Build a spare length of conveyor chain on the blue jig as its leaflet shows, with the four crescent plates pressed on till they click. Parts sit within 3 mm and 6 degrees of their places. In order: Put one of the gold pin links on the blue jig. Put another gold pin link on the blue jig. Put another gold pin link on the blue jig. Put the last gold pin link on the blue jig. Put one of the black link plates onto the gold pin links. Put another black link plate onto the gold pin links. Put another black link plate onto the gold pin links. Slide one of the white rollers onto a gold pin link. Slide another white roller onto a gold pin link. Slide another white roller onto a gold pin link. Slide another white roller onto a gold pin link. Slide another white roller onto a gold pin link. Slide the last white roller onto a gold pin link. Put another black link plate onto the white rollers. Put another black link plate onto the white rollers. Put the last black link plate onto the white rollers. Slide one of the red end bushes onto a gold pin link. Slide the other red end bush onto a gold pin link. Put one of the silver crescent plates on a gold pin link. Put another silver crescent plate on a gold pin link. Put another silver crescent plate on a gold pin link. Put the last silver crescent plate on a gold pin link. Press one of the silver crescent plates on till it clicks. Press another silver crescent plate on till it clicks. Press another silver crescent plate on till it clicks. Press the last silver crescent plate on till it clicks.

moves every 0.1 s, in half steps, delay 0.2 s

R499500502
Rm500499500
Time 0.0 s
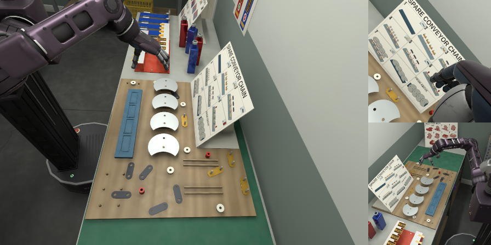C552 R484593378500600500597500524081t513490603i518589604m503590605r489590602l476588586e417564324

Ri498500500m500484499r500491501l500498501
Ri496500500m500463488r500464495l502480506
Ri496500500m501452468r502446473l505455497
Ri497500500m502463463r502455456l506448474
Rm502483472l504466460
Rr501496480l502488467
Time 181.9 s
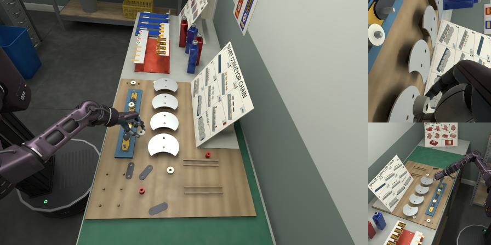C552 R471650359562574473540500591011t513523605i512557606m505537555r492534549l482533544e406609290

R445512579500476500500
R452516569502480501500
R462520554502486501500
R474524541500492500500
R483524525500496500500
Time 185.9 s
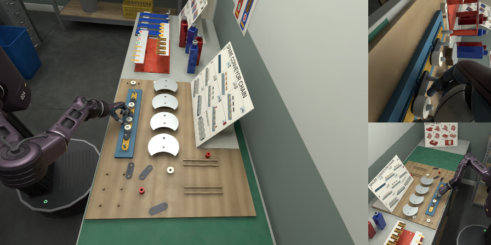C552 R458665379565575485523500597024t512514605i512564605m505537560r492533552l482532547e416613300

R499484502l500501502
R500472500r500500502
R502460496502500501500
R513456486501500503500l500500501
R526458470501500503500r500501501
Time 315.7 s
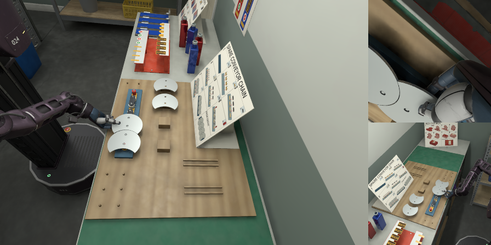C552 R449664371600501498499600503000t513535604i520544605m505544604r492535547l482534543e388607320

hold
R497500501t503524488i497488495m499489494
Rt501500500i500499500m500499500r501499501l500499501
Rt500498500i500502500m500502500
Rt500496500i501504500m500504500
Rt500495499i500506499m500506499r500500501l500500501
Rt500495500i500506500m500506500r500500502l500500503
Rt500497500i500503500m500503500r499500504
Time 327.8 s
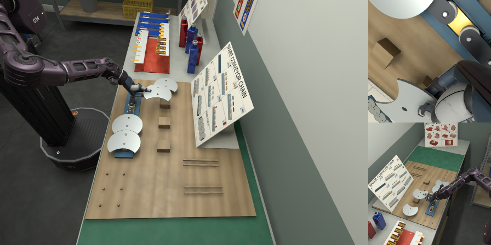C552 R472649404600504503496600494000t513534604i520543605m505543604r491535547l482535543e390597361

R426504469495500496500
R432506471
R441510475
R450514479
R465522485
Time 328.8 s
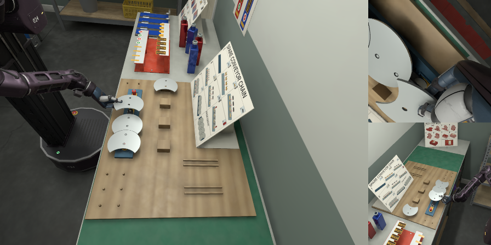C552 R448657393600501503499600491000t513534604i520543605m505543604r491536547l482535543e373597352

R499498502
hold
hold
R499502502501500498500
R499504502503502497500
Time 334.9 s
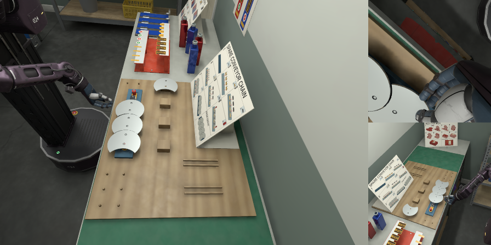C552 R438653393594533501467594500011t512528605i520551605m505551605r491534555l482533550e368588349

R556466558498500530500
R563482577498500525500
R567494587499500523500
R569504594499500523500e610496583
R566510595500498522500e604482594
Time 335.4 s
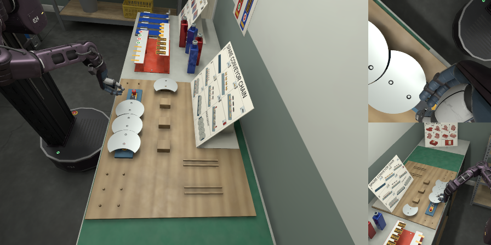C552 R453647410581558501442581499011t512528605i520551605m505551605r491534555l482533550e391587360

R566512595500498522500e594478602
R564514590498500521500e580486608
R558518583499500519500e566498606
R551522574498500514500
R541520558501500509500
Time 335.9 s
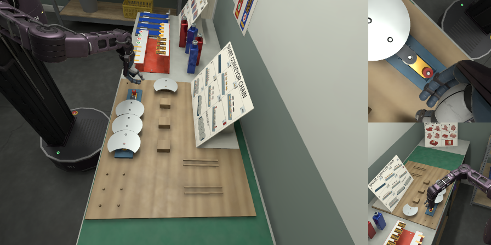C552 R470652433569573501427569498011t512528605i520551605m505551605r491534555l482533550e414584386

R529518545500500506500e521510563
R515512526e514498543
R506504511e506496518
Re501498503
hold
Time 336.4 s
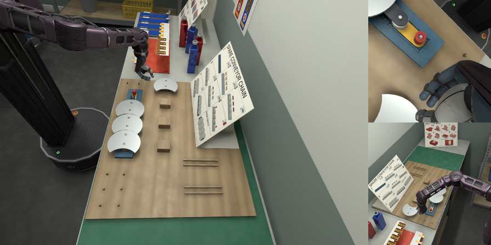C552 R476655441565576501424565498011t512528605i520551605m505551605r491534555l482533550e420586401

hold
R499508502501498498500t500494500i500505500m500506500
R501518503502498496500
R502528501500500494500
R502532501499500493500
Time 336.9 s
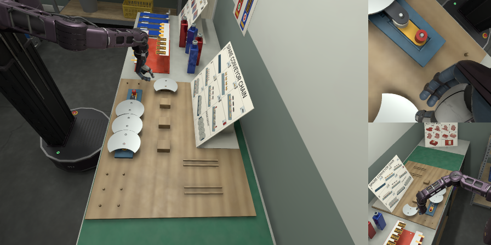C552 R476658441567574502426567498020t512523605i520555605m505556605r491534555l482533550e420587401

R502534501500500489500
R504530502501500487500
R510522502500500478500
R514514502500500474500
R518508503502500470500
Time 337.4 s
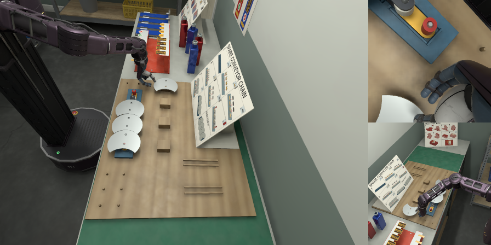C552 R478665440574567502433574498022t512522605i520556605m505557605r491534555l482533550e419592401

R519504501502500468500
R518502503502500470500
R516502503500500474500e497504497
R514500502500500478500e501504503
R512500503501500483500
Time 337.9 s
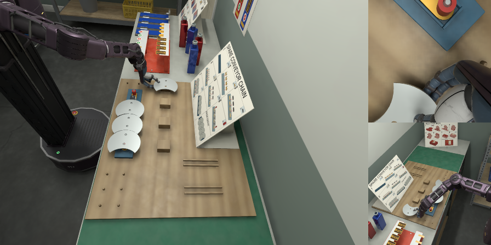C552 R484666441590544502456590498022t512522605i520556605m505557605r491534555l482533550e418594399

hold
hold
hold
Rt500506500i500496500m500495500
hold
Ri500496500m500495500
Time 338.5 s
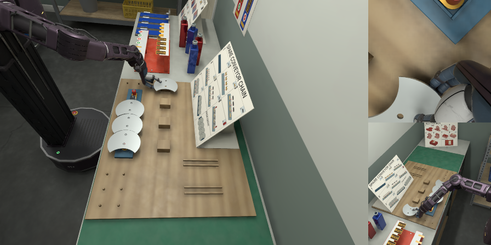C552 R486666441592539502461592499018t512524605i520554605m505555606r491534555l482533550e418594399

Rt500505500i500496500m500494500
Rt500505500i500496500m500495500
Rt500505500i500496500m500494500
Rt500505500i500495500m500494500
Rt500505500i500495500m500494500
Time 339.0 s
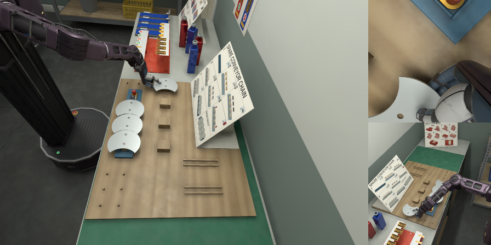C552 R486666441592539502461592499005t512531605i520549605m505548606r491534555l482533550e418594399

Rt500505500i500495500m500499499
Rt501510497i499496499m500494497
Rt504528485i497488494m499486491r500500498l500501498
Rt507541470i495480488m498478485l501500498
R497496501500500496500t508544465i494478486m498476483r500500497
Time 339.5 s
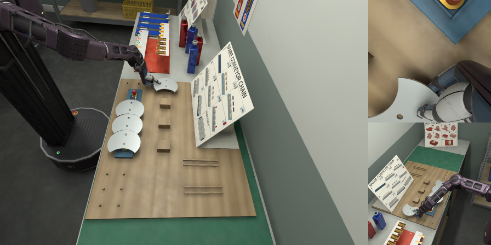C552 R486666441592539502461592499000t512534605i520545605m505545606r491534555l482533550e418594399

R497494501501500487500t508542467i494477487l501500498
R496492500500500480500t508540468m498475482r500500498
R496486500500500474500r500500498l500500498
R497478503501500472500r500500498l500500498
R497468503502500475500
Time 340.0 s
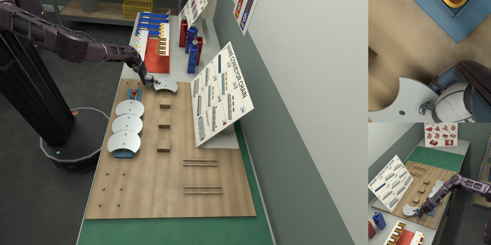C552 R485664441597525502475597499000t512536604i520545605m505545605r492534551l482533546e417596397

R497460503500500478500t508541468m497476484r500500498l500501498
R497452501500500485500
R494450498499500487500
R487456495498500488500t508542467i495478487m497478484r500501498l500501499
R470468483498500490500
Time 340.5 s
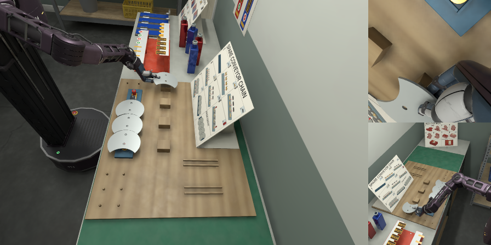C552 R485654441599511502489599499000t513535604i520544605m506544605r492534549l482534544e416594392

R450480468495500491500
R434492457492500492500
R427498452492500492500
R423500450494500493500
R423502450494500493500
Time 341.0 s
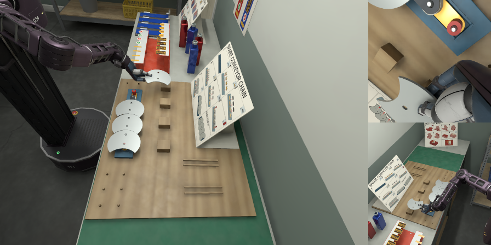C552 R472649432600504502496600495000t513535604i519545605m505543605r492535548l482535543e410593380

R426504454493500495500
R431506458e462500456
R438508461
R445512466
R457518473t506542467m497479485r500501499l500501499
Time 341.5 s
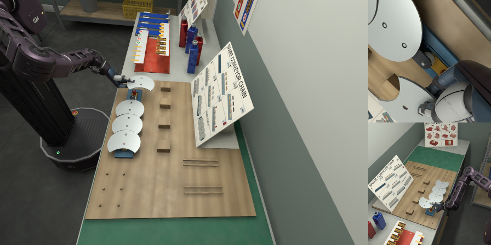C552 R453651419600502502499600491000t513535604i519545605m505543605r492535548l482535543e399594368

R472524484
R486528492
R494528498
R497520501
hold
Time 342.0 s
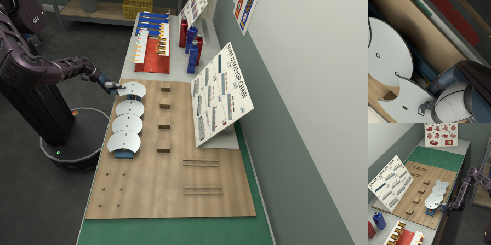C552 R448657415600502502499600491000t513535604i519545605m505544605r492536547l481536542e395598365

hold
hold
R498502504
R498504504499502497500
R498508504
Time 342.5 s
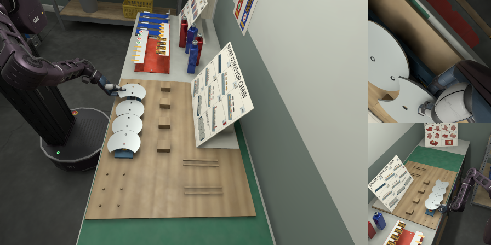C552 R448658415600501502499600491000t513535604i519545605m505544605r492536547l481536542e395598365

R498510504501504498500
R498510504
R498510504500502500500
R497510503500502500500
R497508501
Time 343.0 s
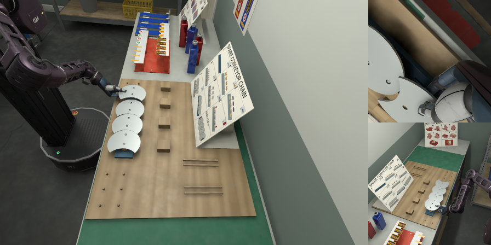C552 R447661416600501500499600491000t513535604i519545605m505544605r492536547l481536542e396601367

R499506502
R499506502
R499506502t506542467m497479486
R497504501
hold
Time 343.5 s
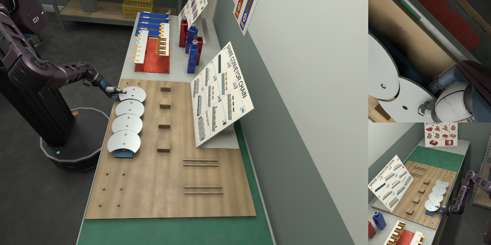C552 R447663416600501499499600491000t513535604i519545605m506543605r492536547l481536542e396602368

hold
hold
R499496502
R499492502
R499490502
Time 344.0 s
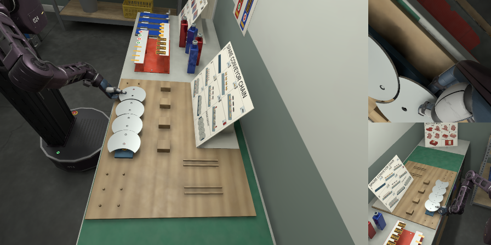C552 R447663416600501499499600492000t513535604i519545605m506543605r492536547l481536542e396602368

R499488502
R499488502
R499488502
hold
hold
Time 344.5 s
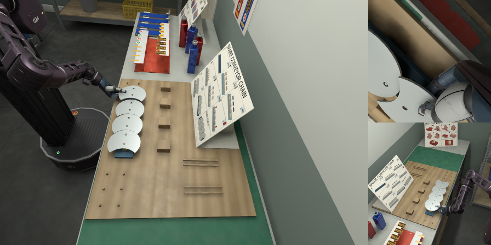C552 R447661416600501499499600492000t513535604i519545605m506544605r492536547l481536542e396601367

hold
R499500502
R499502502
R497504501
R497506501
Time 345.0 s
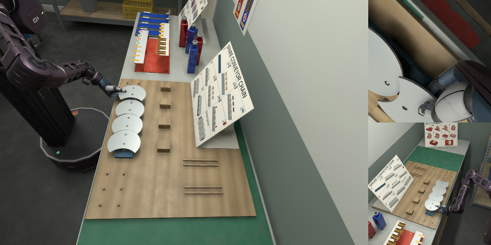C552 R447661416600501499499600491000t513535604i519545605m506544605r492536547l481536542e396601367

R499506502
R499506502
R499504502
R497504501
hold
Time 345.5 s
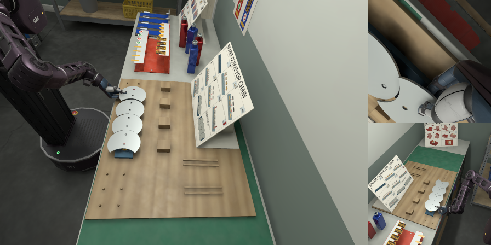C552 R447663416600501499499600491000t513535604i519545605m506544605r492536547l481536542e396602368

hold
hold
Rt501525487i498489494m499489494
Rt499500500i500499500m500499500
Rt500498500i500502500m501502500
Rt501497500i500504500m503504500
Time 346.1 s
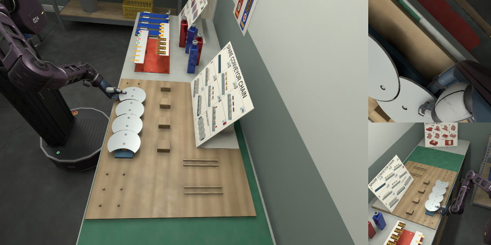C552 R447663416600501499499600492000t512533605i520545605m503544605r492536547l481536542e396602368

Rt501495500i500506500m501507500r500500501l500500501
Ri500506500m501506499r500497503l501497503
Ri499506500m500505499r500498505l500499503
Rt500499500i500501500m500501500r500499503l500499504
R497498501500500504500i500498501r500500502l500499502
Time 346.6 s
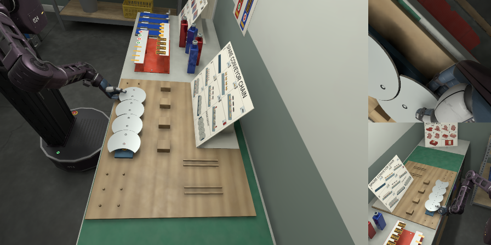C552 R447663416600501499499600492012t513528605i520553605m506552605r492534550l482534545e396602368

R491498501500500511500r500501503l500500501
R482496501501500513500i500498500m500499500l500500501
R471494501499500513500r500500504l500500502
R464494502500500511500r500500502e497488492
R461492501499500508500l501499503
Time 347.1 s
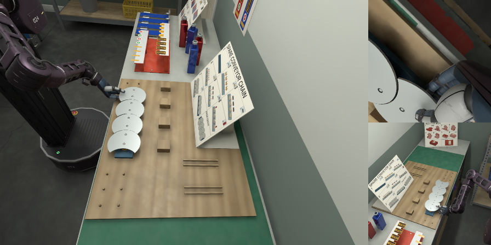C552 R443663416600510499490599492010t513528605i520551605m505551605r492534555l481533548e395600366

R467484501500500511500
R474470500499500517500
R486456503499500523500
R499446502498500532500
R512444503500502535500
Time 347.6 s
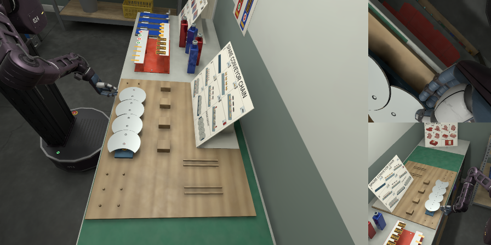C552 R436656415597525499475596491010t513528605i520551605m505551605r492534555l482533550e394594363

R522446505503506534500
R522460505506514526500
R519474506510524517500
R513486505515530511500
R510492507517534505500
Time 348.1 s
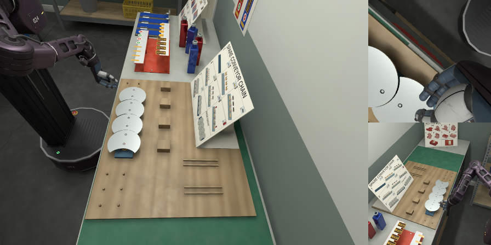C552 R440647416588546493454589499010t513528605i520551605m505551605r492534555l482533550e396582363

R508496506516536503500
R508496506516536503500e511488509
R507496503516536504500e511480509
R507498503516536504500e510486508
R508500506516536503500
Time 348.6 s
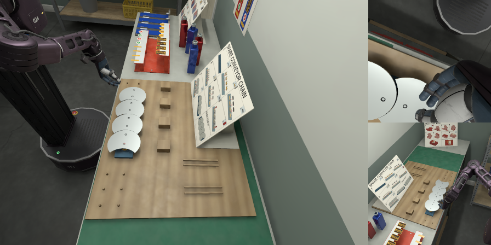C552 R443646416580553471455584530010t513528605i520551605m505551605r492534555l482533550e399580366

R508500506516536503500
R509500504518536503500
R507502503518536503500
R507502503516536503500
R507502503516536503500
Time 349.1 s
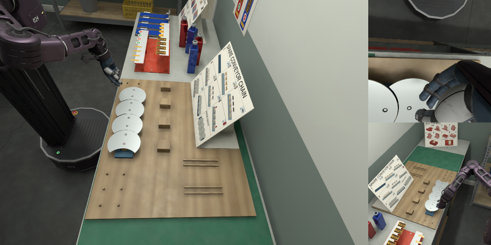C552 R445647416566561456467576555010t513528605i520551605m505551605r492534555l482533550e400581367

R509500504516536503500
R509500504516536503500
R509500504516536503500
R507502503517536505500
R510502502518536503500
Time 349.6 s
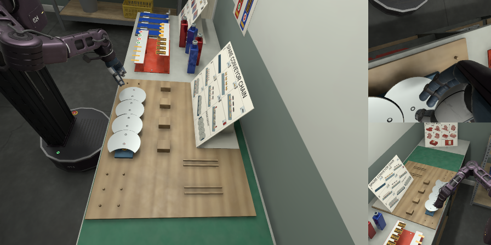C552 R446648416550569447484567572010t513528605i520551605m505551605r492534555l482533550e401583368

R510500502516534503500
R508502501516536503500
R508502501516536503500
R508502501516536503500e497500497
R508502501516536503500
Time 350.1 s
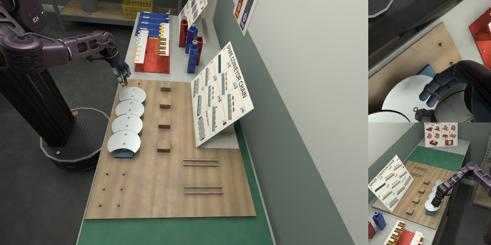C552 R449649416528579446510554584010t513528605i520551605m505551605r492534555l482533550e400585368

R508502501518536503500
R508502501516536503500
R508502501516536503500
R509504499516534504500
R509502499516534503500
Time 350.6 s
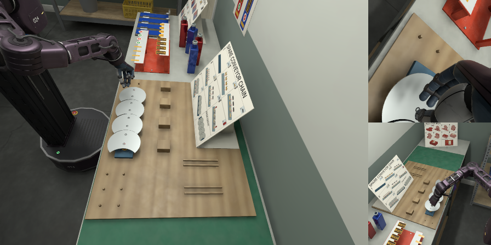C552 R451650416508588453537541583010t513528605i520551605m505551605r492534555l482533550e400586367

R509502499516536503500
R507504499518536503500
R507504499518536503500
R509504499516536503500
R508506501516536503500
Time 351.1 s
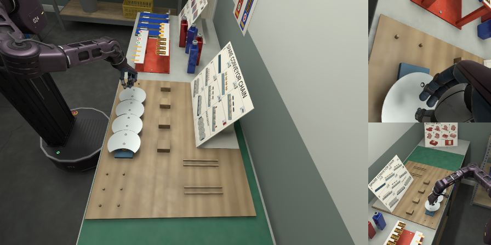C552 R453651416492594467561531573010t513528605i520551605m505551605r492534555l482533550e398588366

R509508499516536503500
R509514499516536503500
R509514499514532502500
R509512499512526503500
R504508500508518501500
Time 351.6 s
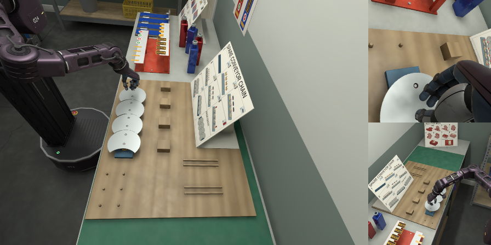C552 R455654416482597484580524555010t513528605i520551605m505551605r492534555l482533550e397591365

hold
hold
hold
R499508502
R499518502
R499524502
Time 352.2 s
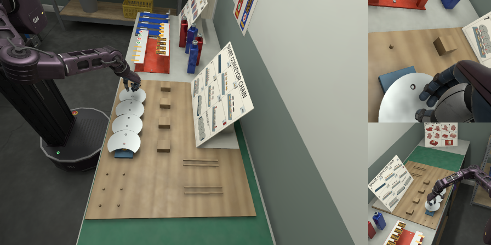C552 R456655416481597488583522551010t513528605i520551605m505551605r492534555l482533550e396592365

R499524502
R499520502
R499518502
R498520499
R496524498i501503501
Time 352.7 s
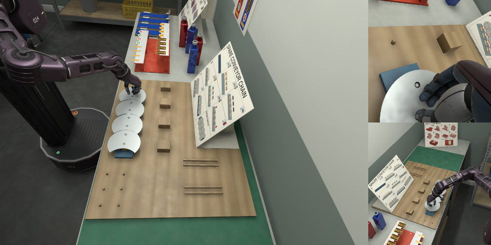C552 R456660416481598488583522551009t513528605i519549605m505550605r492534555l482533550e397595366

R494526498i501505502
R493526495i501507503m500504502
R492526494i502509504m500506503
Ri502511504m500507503
Ri502512504m500508504
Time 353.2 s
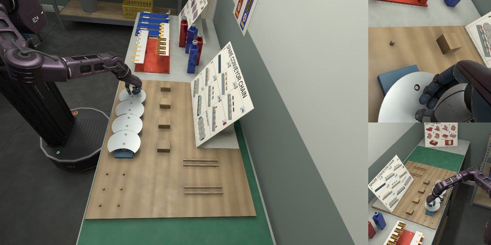C552 R457661417483598489584520551005t513528605i519545603m505547603r492534555l482533550e397595366

Ri502513504m501508504
R492524494i503514504m501509504
R493516495498500506500i503515504m501509504
R493508495i503516504m501510504
R493496495i503515504
R497486492i503514503
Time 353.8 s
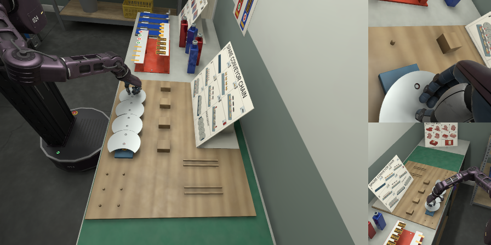C552 R456660416482598488583522551011t513528605i520550605m506552605r492534555l482533550e397595366

R500482478i502511502
R503484462i501505501m499499500
R500490444i498493499m499494498
R499498435i498489498
R498504432
